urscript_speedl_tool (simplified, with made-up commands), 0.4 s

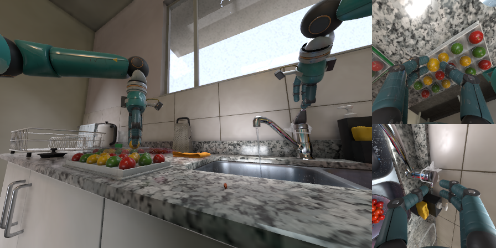R 401 -145 409, 40 57 72, 28 -82 49, 21, tips 0 -20 145, 12 19 147, -12 19 147. L -152 -7 373, 3 100 0, 39 -1 -92, 20, tips 0 19 146, 12 -17 146, -12 -18 146. Base. Head 29 -9. Camera 228, 0 -15 99, 100 0 0

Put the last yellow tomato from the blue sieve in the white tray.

right: speedl(in_tool([0.000, 0.000, 0.000, 0.00, 0.00, 0.00]), a=5)
right: rq_move(211)
right: set_thumb([0.000, 0.000, 0.000])
right: set_index([0.000, 0.000, 0.000])
right: set_middle([0.000, 0.000, 0.000])
left: speedl(in_tool([-0.036, -0.008, 0.016, 0.02, -0.04, 0.03]), a=5)
left: rq_move(244)
left: set_thumb([0.000, 0.000, 0.000])
left: set_index([0.000, 0.000, 0.000])
left: set_middle([0.000, 0.000, 0.000])
set_base([0.000, 0.000, 0.000])
set_head([0.00, 0.00])
